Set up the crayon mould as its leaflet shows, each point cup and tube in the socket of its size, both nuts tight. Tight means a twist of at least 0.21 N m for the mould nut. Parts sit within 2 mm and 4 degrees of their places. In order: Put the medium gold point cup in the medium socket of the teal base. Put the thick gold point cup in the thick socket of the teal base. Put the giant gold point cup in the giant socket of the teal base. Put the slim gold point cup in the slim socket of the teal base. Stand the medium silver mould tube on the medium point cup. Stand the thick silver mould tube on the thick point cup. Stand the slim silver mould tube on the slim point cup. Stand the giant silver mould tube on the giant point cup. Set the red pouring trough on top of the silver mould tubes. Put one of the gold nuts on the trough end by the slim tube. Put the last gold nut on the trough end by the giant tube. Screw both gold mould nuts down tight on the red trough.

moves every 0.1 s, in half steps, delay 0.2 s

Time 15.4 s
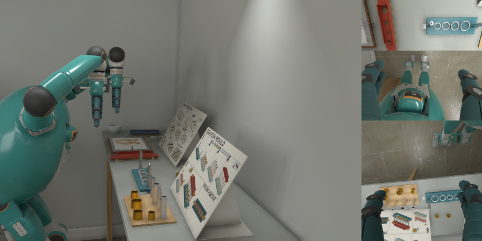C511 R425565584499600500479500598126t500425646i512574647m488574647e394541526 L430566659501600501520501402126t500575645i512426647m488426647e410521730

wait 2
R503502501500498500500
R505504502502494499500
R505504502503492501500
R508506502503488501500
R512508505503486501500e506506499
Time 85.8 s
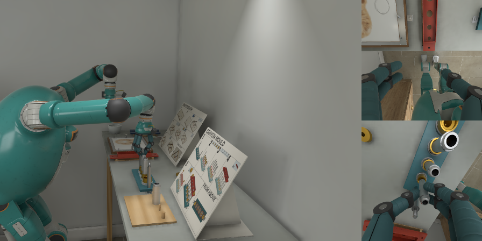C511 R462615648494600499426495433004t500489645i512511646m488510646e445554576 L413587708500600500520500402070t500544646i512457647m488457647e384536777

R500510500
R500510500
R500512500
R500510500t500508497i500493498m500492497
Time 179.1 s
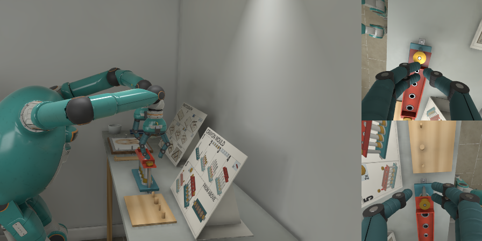C511 R479599588500600500404500473033t500475645i512525646m488524647e422549540 L461601654500600500589500545003t500511645i512490646m488490647e420535716

L500500500498484501500
L500500500500494500500
hold
hold
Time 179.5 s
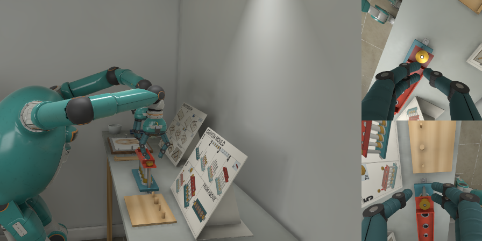C511 R479599588500600500404500473033t500475645i512525646m488524647e422549540 L461600654500600500575500567003t500511645i512490646m488490647e419534716

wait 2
R500498500 L500498500
hold
L500498500
hold
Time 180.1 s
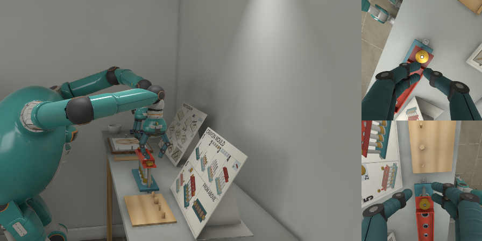C511 R479599588500600500404500473033t500475645i512525646m488524647e422549540 L461600654500600500574500567003t500511645i512490646m488490647e419534716

hold
L496514509
L491528517
L491532517
L492526511
R500498500 L496522505
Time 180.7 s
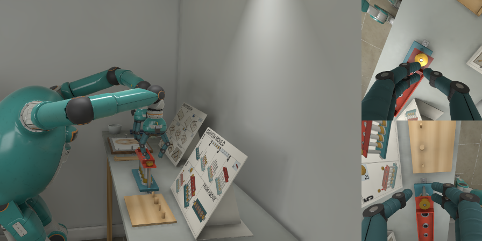C511 R479599588500600500404500473033t500475645i512525646m488524647e422549540 L460603655500600500574500567003t500511645i512490646m488490647e419534718

L498520501
L500520500
L501520502500508500500
L503522501502548499500i500499501
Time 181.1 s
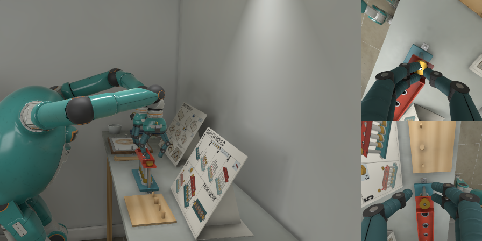C511 R479599588500600500404500473033t500475645i512525646m488524647e422549540 L459608657500600500574500567003t500511645i512490646m488490646e420536720

L504522503503590501500
L504522503503610501500m500498502e505520504
R503502501 L502522503502616499500i500499502m500497502
L503520505502616499500
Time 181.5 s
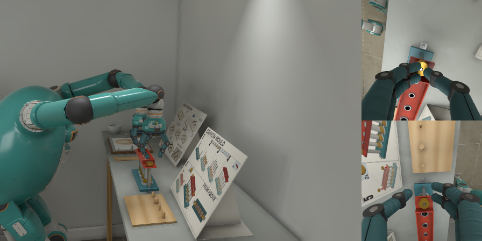C511 R478599588500600500404500473033t500475645i512525646m488524647e422549540 L459608656500600500593500538003t500511646i512491645m488492645e420539720

L503522505502616499500i500498503m500495502
L503522505500616500500m500494503
L502520503500616500500
L502522503502616499500m500493503
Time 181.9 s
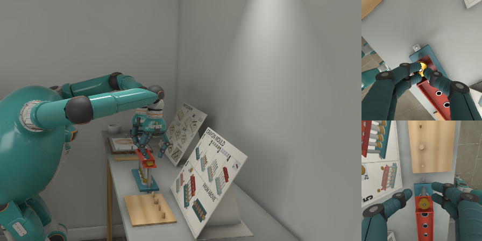C511 R478599589500600500404500473033t500475645i512525646m488524647e422549540 L459608656500600500589500455001t500511645i512492645m488493645e421542721

L502522503502616499500i500496504
L502522503501616502500m500492504
L502522503501616502500i500495504m500491504e504518503
L500522504500616500500
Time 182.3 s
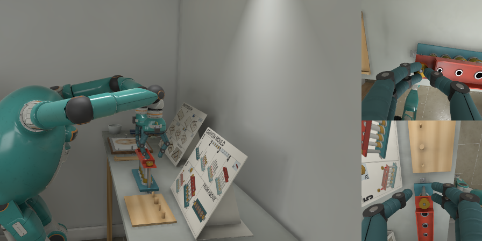C511 R478599589500600500404500473033t500475645i512525646m488524647e422549540 L459608656501600500524500403003t500512646i512492646m488493645e422545722

L500524504500616500500t500497499m500491504
L502524503501618502500t500496498i500495503m500490503
L502524503501618502500t500495498i500495503
L502524503501616502500t500494498m500490503
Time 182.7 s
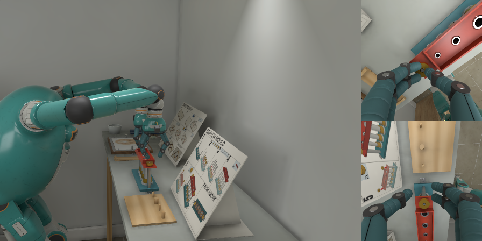C511 R478599589500600500404500473033t500475645i512525646m488524647e422549540 L459608656501600500442500419005t500514647i512491647m488492646e423547723

L501524502501616502500t500493498i500495503
L503524501501616502500t500492497
L503526501501616502500t500492497
L501524502503616501500t500491497m500499501e503514498
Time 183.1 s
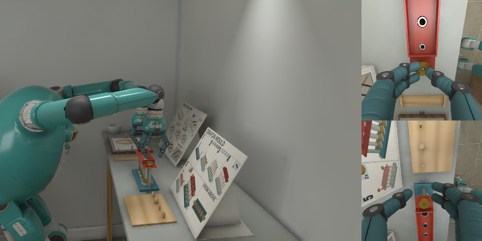C511 R478599589500600500404500473033t500474645i512525646m488524647e422549540 L459608657501600499400501492008t500514647i512490647m488489647e423550723

L501524502503608501500m500505499e504514495
L500524500502570503500t500491497m500507498e503514496
L497524499502528503500t500491496m500505498
Lt500490496
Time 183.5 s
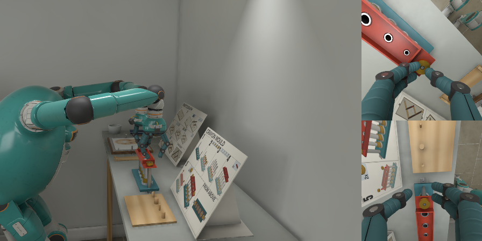C511 R478599589500600500404500473033t500474645i512525646m488524647e422549540 L459608657502600499427502568009t500514646i512489647m488485649e423552724

hold
L496522497t500495496i500493502m500496499
L496510497t500504497i500483502m500488500
L496498497504494503500t500509497i500479502m500486500
L497492495503456501500t500511499i500478502m500490500
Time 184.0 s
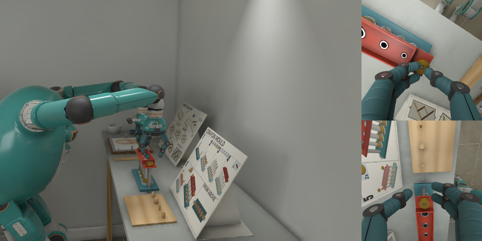C511 R478599589500600500404500473033t500475645i512525646m488524647e422549540 L459608657501600498435502576007t500513646i512488646m488489647e423552724

L498490497501414502500t500509502i500486500
L498494497501396502500t500506502i500494499
L501496497500392500500i500505499
L502498499500392500500i500508499
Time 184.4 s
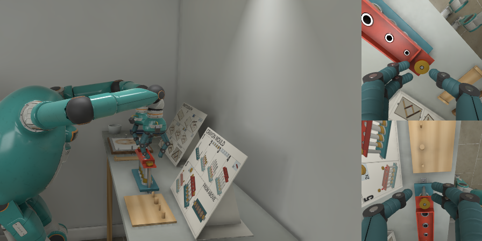C511 R479599589500600500404500473033t500475645i512525646m488524647e422549540 L459607657500600500414500551033t500522644i512468648m488476646e423551723

L500500500501392502500
L502504499501392502500
L502508499500398500500e498488497
L500514500500436500500
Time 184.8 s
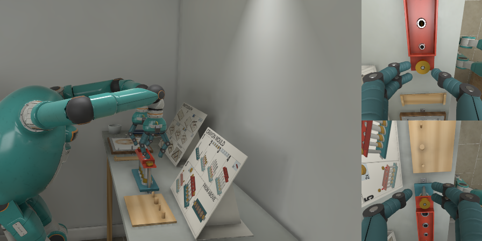C511 R479599589500600500404500473033t500475645i512525646m488524647e422549540 L459606656500600500404500472033t500526645i512474647m488476646e423549723

L500518500
L500520500
L500514500t500497500i500504500m500504500
R500500500 L500508500500500500500t500492500i500507500m500507500
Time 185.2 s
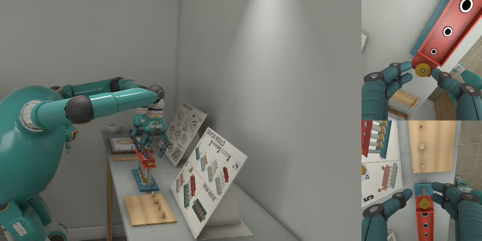C511 R479599589500600500404500473033t500475645i512525646m488524647e422549540 L459609656500600500428500430033t500526645i512475646m488476646e423548722

Lt500493499i500505499m500505499
Lt500483494i500511496m500511496
Lt500474487i500518492m500518492
Lt500472485i500518492m500520491
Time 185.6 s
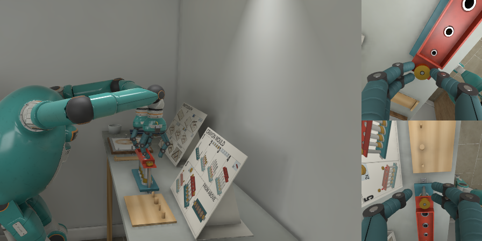C511 R478599588500600500404500473033t500475645i512525646m488524647e422549540 L459610656500600500428500431025t500523646i512480646m488481646e423549722

Lt500471485i500517494m500524490
Lt500477489i500516494m500520493
Lt500476488m500520492
hold
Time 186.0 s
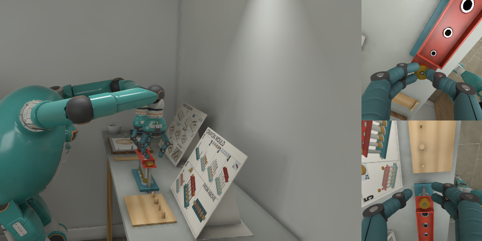C511 R479599589500600500404500473033t500475645i512525646m488524647e422549540 L459609656500600500428500431011t500515642i512488644m488485644e423548722

hold
L500512504
L500516504500502500500
L500516504500510500500
L500516504501520502500
L500516504503526501500
L500516504503526501500
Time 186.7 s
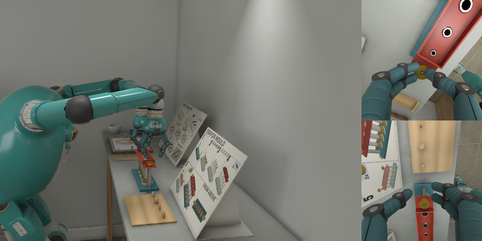C511 R478599589500600500404500473033t500475645i512525646m488524647e422549540 L459609656501600499426500433011t500515643i512488644m488485645e423548723

L500516504501520502500
L500516504501514502500
L500516504503512501500
L498516505503512501500
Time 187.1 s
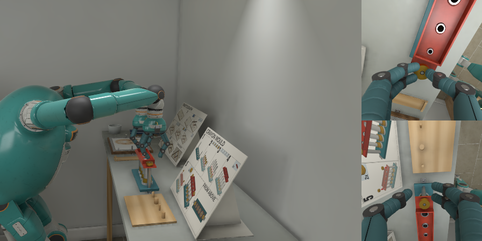C511 R478599588500600500404500473033t500475645i512525646m488524647e422549540 L459609656500600499416500446011t500515643i512489644m488485645e423549722

L499516507500512500500
L501500502500500500500
hold
hold
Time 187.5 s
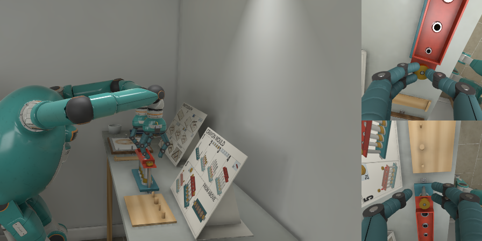C511 R478599588500600500404500473033t500475645i512525646m488524647e422549540 L459609656501600499412500452011t500515643i512489644m488485645e423549722

hold
hold
L502504503
L501508506501498502500t500481490i500511494m500516493
L501506506501494502500t500494497i500500499m500504498
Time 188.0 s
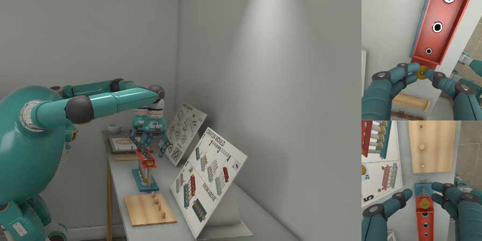C511 R479599589500600500404500473033t500474645i512525646m488524647e422549540 L459609656500600500413500450010t500515643i512489644m488485645e423549722

L501506506501492502500t500508502i500490502m500493501
L501506506500484500500t500511503i500487503m500490502
L500506504502478499500t500513504i500488503m500488503
L498508501503476501500t500512503i500494501m500494501
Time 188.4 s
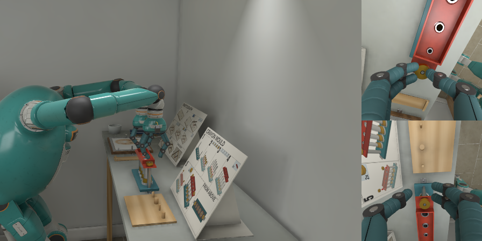C511 R479599588500600500404500473033t500474645i512525646m488524647e422549540 L459609656500600499416500446016t500517643i512484645m488483645e423549722

L497510499501478502500t500512503m500498500
L498510497500484500500t500512503m500501500
L499508498500490500500t500508502
Lt500499500
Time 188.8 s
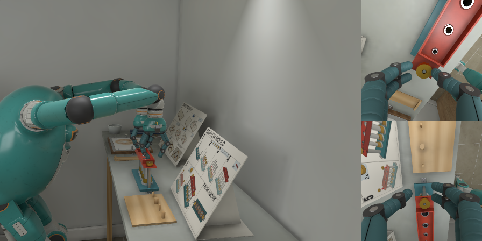C511 R479599589500600500404500473033t500475645i512525646m488524647e422549540 L459610657500600500426500433035t500528646i512476647m488475646e423549722

Lt500495499
Lt500493499i500504500m500504500
Lt500487499i500505500m500505500
Lt500489500i500505500m500505500
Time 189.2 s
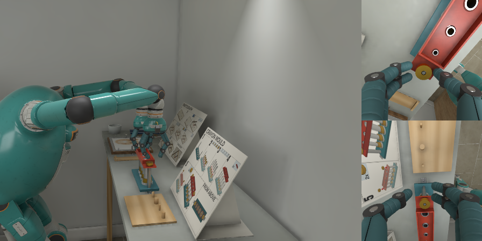C511 R479599589500600500404500473033t500474645i512525646m488524647e422549540 L459610657500600500428500430035t500528646i512476647m488476647e423549722

Lt500500499i500505500m500505500
L504502503t500502499i500505500m500505500
L504502503t500490497i500504499m500504499
Lt500476492i500512495m500512495
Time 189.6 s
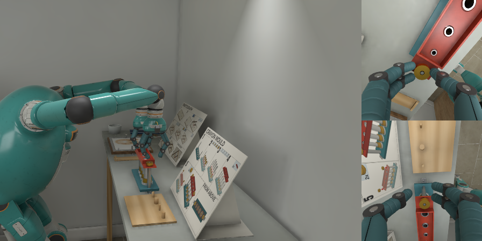C511 R478599588500600500404500473033t500475645i512525646m488524647e422549540 L459610656500600500428500431025t500524646i512482647m488482647e423549722

Lt500466485i500519491m500519491
Lt500465482i500521490m500523489
Lm500524489
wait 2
L505500504500510500500
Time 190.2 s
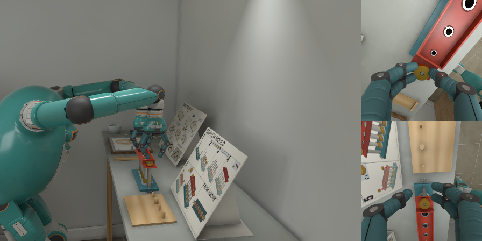C511 R479599588500600500404500473033t500475645i512525646m488524647e422549540 L459611656500600500428500431019t500520646i512485645m488484646e423549722

L505500504500522500500
L505500504501526497500
L503500505501526497500
L503500505500526500500
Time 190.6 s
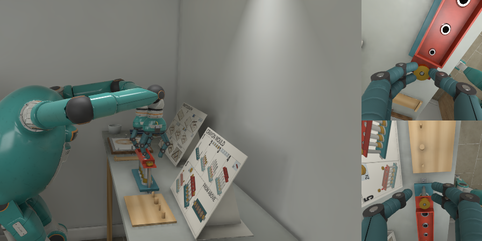C511 R478599588500600500404500473033t500475645i512525646m488524647e422549540 L459611656499600500421499438018t500520646i512486645m488484646e423550722

L503500505500526500500
L501500502500494500500
hold
L501500502
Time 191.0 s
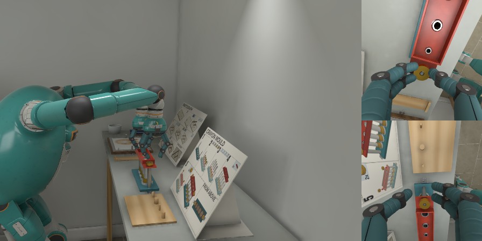C511 R479599588500600500404500473033t500475645i512525646m488524647e422549540 L459611656500600499413499451018t500520645i512486645m488483646e423550722

hold
hold
R498486497t500494500i500506500m500506500 L503498505t500477490i500513495m500517493
R493468492t500491500i500508500m500509500 L502496508502500499500t500494498i500503499m500504499
R483450482 L502494508501494497500t500501500i500499500m500499500
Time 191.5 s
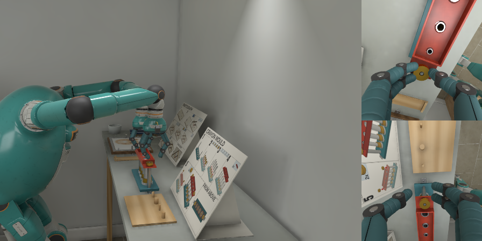C511 R478599588500600500404500473033t500474645i512525646m488525647e422549540 L459611656500600499416499445018t500520645i512486645m488483646e423550722

R474440469t500496500 L501494506502488499500t500502500i500498500m500497500
R464438460 L500494504502486499500t500502500i500497500m500496500
R464444456 L501494502500488500500t500502499i500494500m500494500
R471458464 L501486502500492500500t500502499i500493500
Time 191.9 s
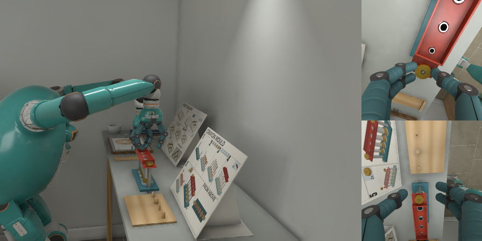C511 R474587583500600501404500473049t500466645i512532646m488533647e418546538 L459610657500600500420500441025t500525646i512484645m488482646e423550723

R480472477 L500476500t500502499i500493501m500495500
R489488488 L494464501t500509500i500488501m500490500
L485452506t500507500
R500500500 L469446515m500493500
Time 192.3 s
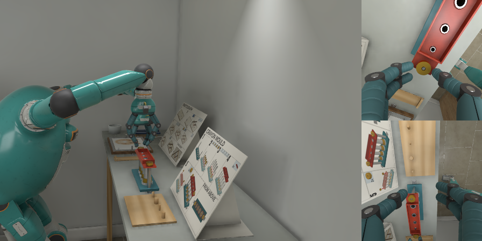C511 R469579577500600501404500473050t500466645i512533646m488533647e411543533 L459606657501600500423501437034t500527645i512476646m488475646e423548723

L455446523t500502500
L452454524i500498500
L457464522
L466476517
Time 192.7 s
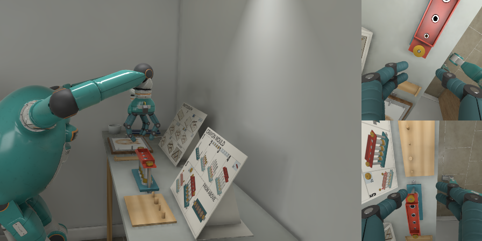C511 R468579576500600500404500473050t500466645i512533646m488533647e411543533 L452594661501600500423501437049t500534645i512468646m488467646e420541728

L476484511
L487492505
hold
hold
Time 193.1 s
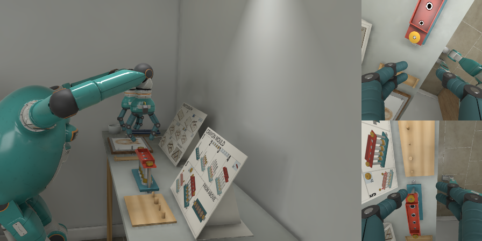C511 R468579576500600500404500473050t500466645i512533646m488533647e411543533 L445589664501600500423501437049t500534645i512467646m488467646e418538733

hold
hold
hold
hold
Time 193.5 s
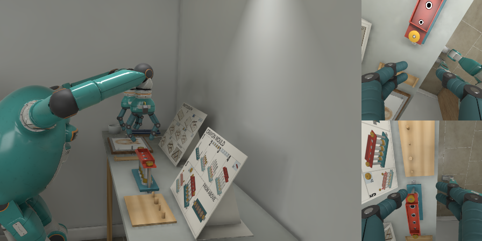C511 R468579576500600500404500473050t500466645i512533646m488533647e411543533 L445589664501600500423501437049t500534645i512467646m488467646e418538734

hold
hold
hold
hold
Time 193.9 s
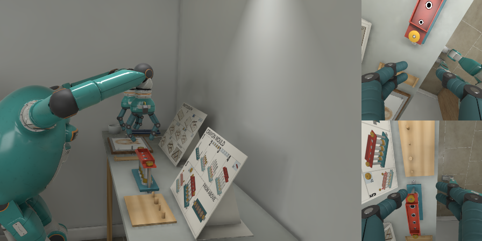C511 R468579576500600500404500473050t500466645i512533646m488533647e411543533 L445589664501600500423501437049t500534645i512467646m488467646e418538734

done
